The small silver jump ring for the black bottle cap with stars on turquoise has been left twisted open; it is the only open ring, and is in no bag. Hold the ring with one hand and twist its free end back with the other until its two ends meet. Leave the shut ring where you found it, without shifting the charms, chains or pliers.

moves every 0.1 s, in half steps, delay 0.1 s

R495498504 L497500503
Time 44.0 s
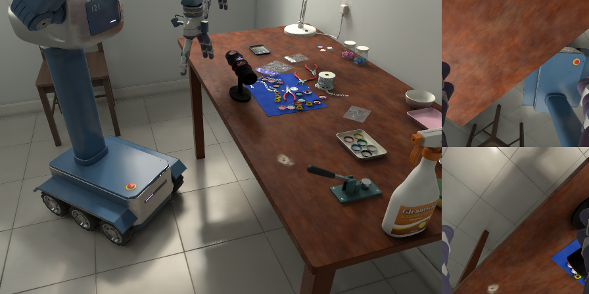C535 R480616531500600499549501587126t500425646i512574647m488574647e404530561 L494608647499600501451501413126t500575645i512426647m488426647e432517695

R498502507 L496502506
R496518506e526556473 L496518506e529516457
R495534504e525572471 L494536507e527534458
R495544504e525582471 L496546506e527544458
R497544503e525582471 L496544506e527542458
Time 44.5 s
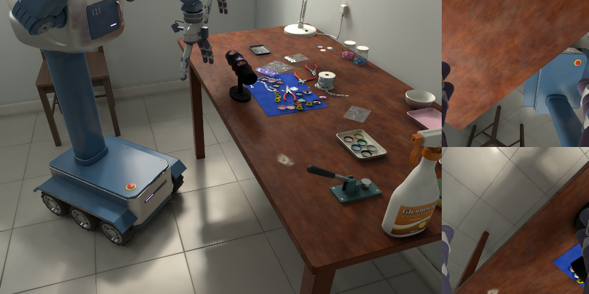C535 R480621531500600500549500587126t500425646i512574647m488574647e404534560 L494613647498600502451501413126t500575645i512426647m488426647e433521695

R495540504e524580472 L496540506e525540458
R495526504e524568472 L496524506e522530457
hold
hold
hold
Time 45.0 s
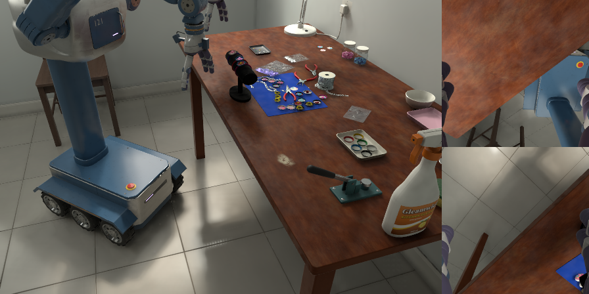C535 R480628531500600500549500587126t500425646i512574647m488574647e404543560 L494620647498600502451501413126t500575645i512426647m488426647e433530695

hold
hold
hold
hold
hold
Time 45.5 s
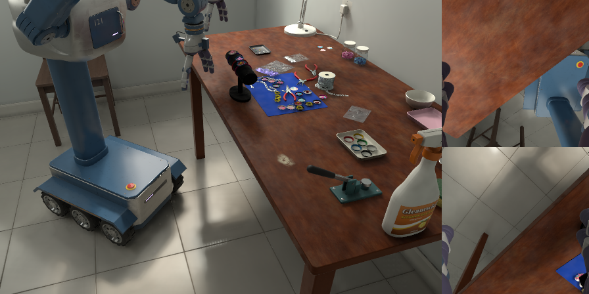C535 R480628531500600500549500587126t500425646i512574647m488574647e404543560 L494620647498600502451501413126t500575645i512426647m488426647e433529695

hold
hold
hold
hold
hold
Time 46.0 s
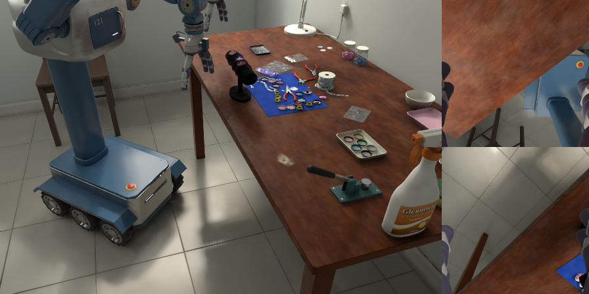C535 R480628531500600500549500587126t500425646i512574647m488574647e404543560 L494620647498600502451501413126t500575645i512426647m488426647e433529695

hold
Rt500510500i500490500m500490500 L499498503t500490500i500511500m500511500
Rt500512500i500488500m500488500 L503498501499498498500t500488500i500512500m500512500
Rt500511500i500489500m500489500 L511500496500496496500t500489500i500511500m500511500
Rt500508499i500490499m500490499 L520500490500494494500t500492499i500510499m500510499
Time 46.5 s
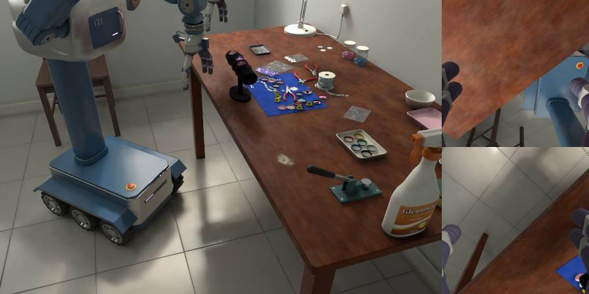C535 R480628531500600500549500587112t500435646i512563647m488563647e404543560 L495620646499600501452501412111t500565646i512437647m488437647e433529694

Rt500507500i500489500m500489500 L529498485499494492500t500493500i500511500m500511500
Rt500506500i500489500m500489500 L535498480498492490500t500494500i500511500m500511500
Rt500506500i500488500m500488500 L542498476498490490500t500494500i500512500m500512500
Rt500507500i500489497m500489497 L547498472498490488500t500493500i500512500m500512500
Rt500507499i500489492m500489492 L552498468497490486500t500492500i500512500m500512500
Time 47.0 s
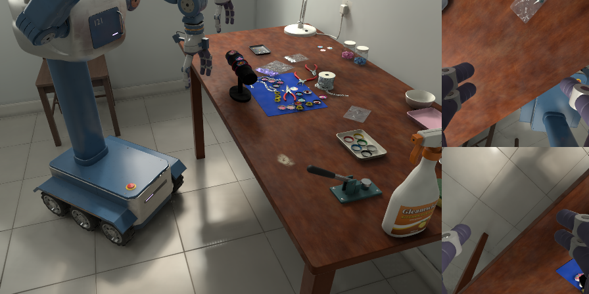C535 R480628531500600500549501587086t500445646i512548647m488548647e404543560 L505620640506600501458504409086t500555646i512452647m488452647e436527684

Rt500508500i500488486m500488486 L553498465499488485500t500492500i500512500m500512500
Rt500509498i500488487m500488487 L557498459499488485500t500491500i500512500m500512500
Rt500509494i500489491m500489491 L558500455499488485500t500491500i500512500m500512500
Rt500509490i500489496m500489496 L558506450496488484500t500491500i500512500m500512500
Rt500510487 L559510448496488484500t500489500i500505500m500505500
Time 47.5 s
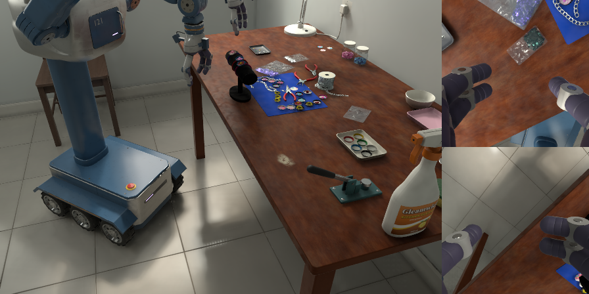C535 R480628531500600500549500587054t500458642i512529631m488529631e404543560 L521621629518598502468508406056t500543646i512469647m488469647e441527667

Rt500511489 L560516443498488484500t500488500i500505500m500505500
Rt500509493i500498500m500498500 L558522439498488484500t500488500i500503500m500503500
Rt500507497 L554528439498488484500t500497499i500503499m500503499
Rt500506500 L553534437496488484500t500488496i500511497m500511497
Rt500495503i500498499m500498499 L549536439497490486500t500496499i500503499m500503499
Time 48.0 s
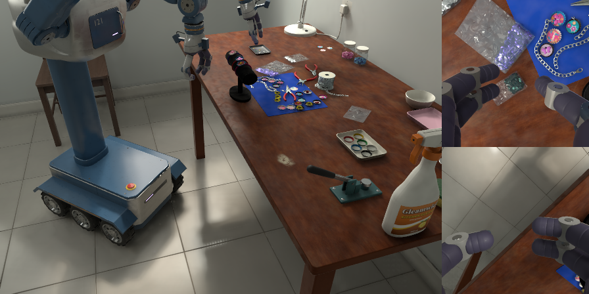C535 R480628531500600500549500587034t500472629i512523631m488523631e404543560 L537626613531595503480510403036t500530645i512476646m488476646e448534648

Rt500503500i500500499m500500499 L546538440498490488500t500485497i500509498m500509498
Ri500501500m500501500 L541540439498490488500t500501502i500495502m500495502
Ri500501501m500501501 L536540442498492490500
L531540447499494492500
Rt500501500 L527538453499496492500
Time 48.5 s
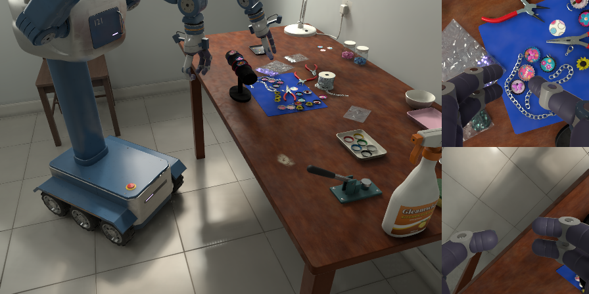C535 R480629531500600500549500587031t500475629i512523631m488523631e404543560 L549637596539592505488510401028t500523645i512478647m488478647e456549632

L523536459i500499500m500499500
L515530466499498496500
L506528476
L498526488500500500500
L493518498
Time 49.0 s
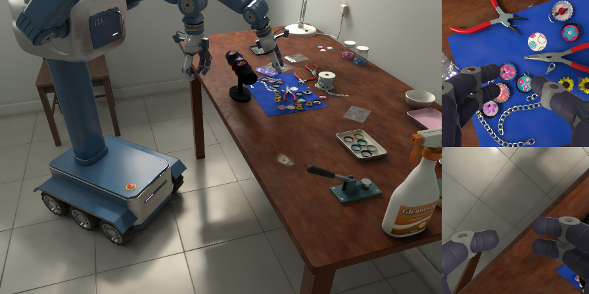C535 R480629531500600500549500587031t500476630i512523631m488523631e404543560 L555646586541591505491510401031t500525646i512477647m488477647e460565624

L493510503
hold
hold
hold
hold
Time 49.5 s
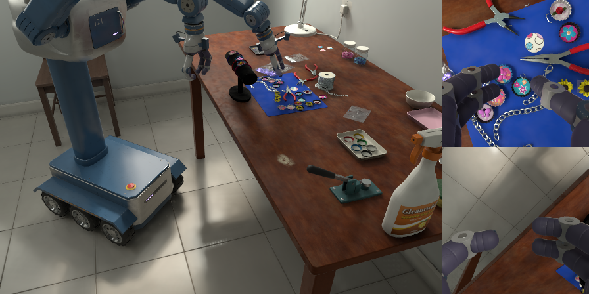C535 R480628531500600500549500587031t500476630i512523631m488523631e404543560 L556648585541591505491510401031t500525646i512477647m488477647e461568624

hold
hold
R495496504
R493496505 L485502510
R493496505
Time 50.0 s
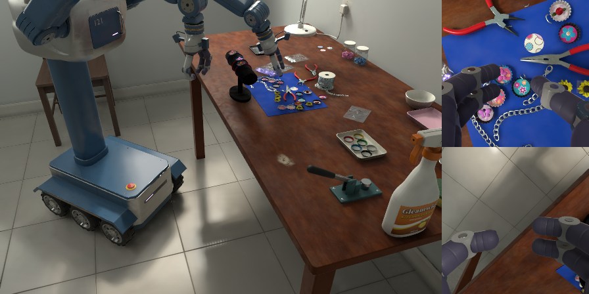C535 R480628531500600500549500587031t500476630i512523631m488523631e404543560 L556647585542591505491509401031t500525646i512477647m488477647e461568624

hold
hold
hold
L484516504503498501500
L483526500503496501500
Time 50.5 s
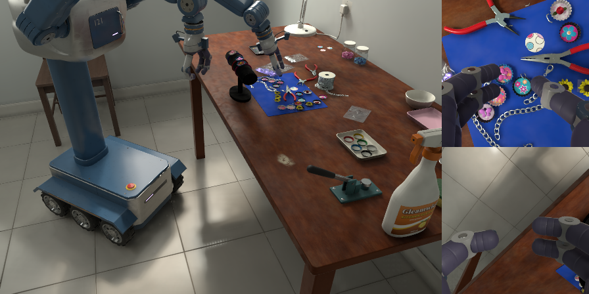C535 R480628531500600500549500587031t500476630i512523631m488523631e404542561 L555648585542591505491510401031t500525646i512477647m488477647e461568624

L482534498503494501500
L481538501
L480536503503496501500
L481532505
L481526507
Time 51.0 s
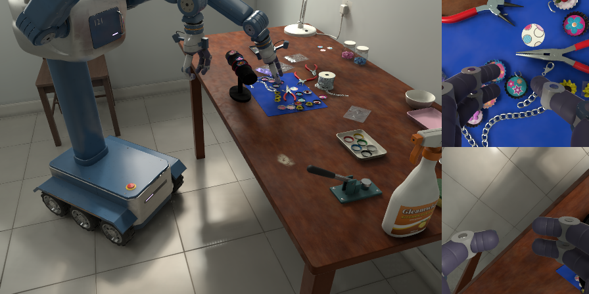C535 R480628531500600500549500587031t500476630i512523631m488523631e404543561 L554655583541591508495511401031t500525646i512477647m488477647e462574621

L485522510
L483518513
L482516513
L483510511
hold
